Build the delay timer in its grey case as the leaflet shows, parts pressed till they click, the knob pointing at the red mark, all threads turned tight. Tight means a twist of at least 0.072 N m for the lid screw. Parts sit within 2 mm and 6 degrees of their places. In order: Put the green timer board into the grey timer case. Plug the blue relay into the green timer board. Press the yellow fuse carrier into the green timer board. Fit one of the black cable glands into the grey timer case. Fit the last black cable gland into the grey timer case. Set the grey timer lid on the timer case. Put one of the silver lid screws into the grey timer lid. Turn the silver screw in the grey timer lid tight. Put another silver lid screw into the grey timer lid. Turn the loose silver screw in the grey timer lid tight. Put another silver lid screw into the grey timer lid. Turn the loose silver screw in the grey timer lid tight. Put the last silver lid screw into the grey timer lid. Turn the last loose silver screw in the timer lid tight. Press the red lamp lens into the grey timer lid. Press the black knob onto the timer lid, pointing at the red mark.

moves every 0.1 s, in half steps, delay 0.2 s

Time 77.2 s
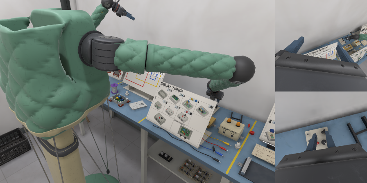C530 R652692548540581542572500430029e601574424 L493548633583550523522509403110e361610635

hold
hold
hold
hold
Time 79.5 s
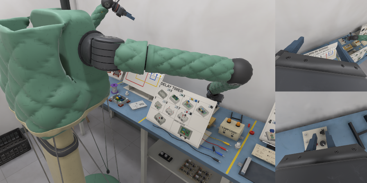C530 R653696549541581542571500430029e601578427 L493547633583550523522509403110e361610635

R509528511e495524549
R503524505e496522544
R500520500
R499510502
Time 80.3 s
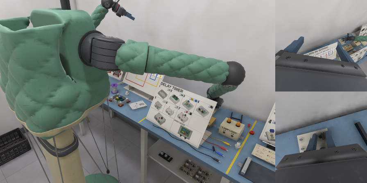C530 R656706552542581541569500428029e600583434 L493547633583550523522509403110e361610635

hold
hold
hold
hold
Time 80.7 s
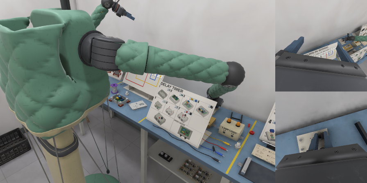C530 R657706552542581540569501427018e600583434 L493548633583550523522509403110e361610635

hold
R496482499
R496466499
R489448501500496500500
R477436501500492500500e505464497
R468418504500488500500e508454494
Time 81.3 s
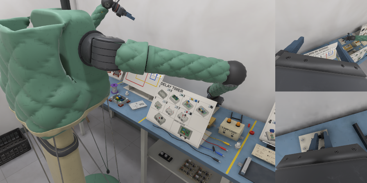C530 R656700552542581541569501428018e601580431 L493548633583550523522509403110e361610635

R461404505500484500500e508448485
R455396506500482500500e506444481
R454394504500484500500e505444486
R454394507500484500500e502444483
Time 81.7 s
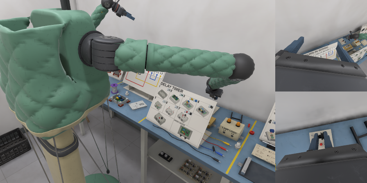C530 R649681553537581545577500436018e602568424 L493547633583550523522509403110e361610635

R452392506499482502500e502446486
R454392507499482502500e499448486
R452398506499482502500e498456487 Le508508499
R450398509500482500500e498456490
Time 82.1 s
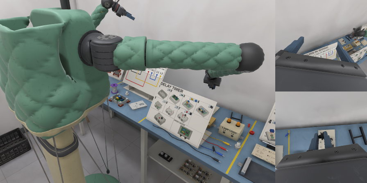C530 R639660554532581549584500446018e602556416 L493548633583550523522509403110e361611635

R445408508500484500500e498462496
R438414510500484500500
R434426508500484500500
R425440509500482500500
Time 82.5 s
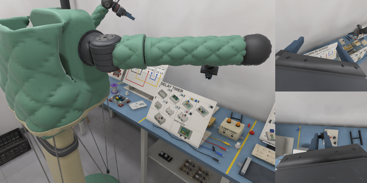C530 R628640556526581553590500456018e601547410 L493547633583550523522509403110e361610635

R419446514500482500500e499478513
R412458513499482502500e500480518
R405466515499482502500e501486523
R396476515500484500500e503492530
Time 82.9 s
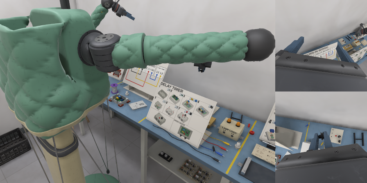C530 R612629559519581555595500468018e600542408 L493548633583550523522509403110e361611635

R392486514500484500500e505494531
R387494513500482500500e505498537
R386496514500482500500e506498542
R385498516500484500500e506498551
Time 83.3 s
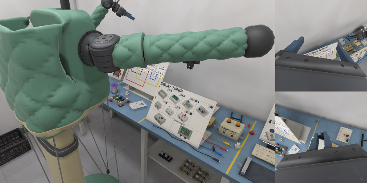C530 R590626562512581557598500480018e601541411 L493548633583550523522509403110e361610635

R386500517500484500500e506500553
R382498516502482501500e505500558
R380498515500482503500e504500562
R386494514500482500500e503500566
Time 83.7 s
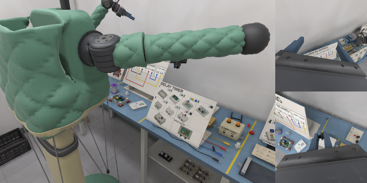C530 R565626566505581558600500492018e601540420 L493548633583550523522509403110e361610635

R385498513500482500500e502502571
R385498513500482500500e499502577
R385498513500484500500e497504582
R386496514500484500500e495504584
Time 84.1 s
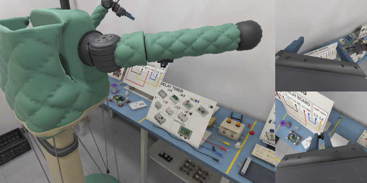C530 R541626569497581558600500505018e602540433 L492548633583550523522509403110e361610635

R386496514502482501500e493504584
R383498512502482501500e490506587
R386498512500482500500e486508592
R386498512500482500500e482508596
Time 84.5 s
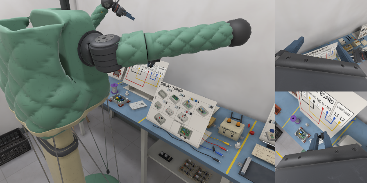C530 R517626572490581558599500517018e600540450 L492548634583550523522509403110e361610635

R387500513499484502500e478510598
R392502511500484500500e474514597
R394510508500482500500e471520594
R403520508502482501500e473520585
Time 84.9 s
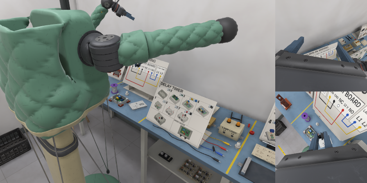C530 R494627576483582555596500529018e596542470 L492548634583550523522509403110e361611635

R411530507502482501500e470532580
R420540507502482501500e471538573
R429552505500484500500e470548567
R438560504500484500500e471550560
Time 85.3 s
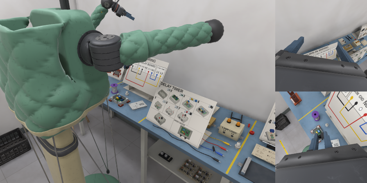C530 R474633578476581553591500542018e589548488 L492548634583550523522509403110e362611635

R442572502500482500500e474558551
R451584502502482501500e476562543
R457594500502482501500e474566539
R463598500500482500500e472570534
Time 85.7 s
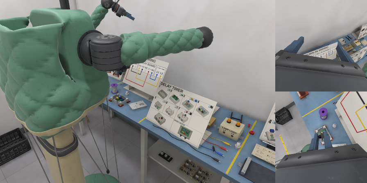C530 R462649580469581549585500553018e584560499 L492548634583550523522509403110e362610635

R464602498500482500500e471568533
R466602499500482500500e469564532
R467604498500482500500e464560535
R469594499500484500500e467552532
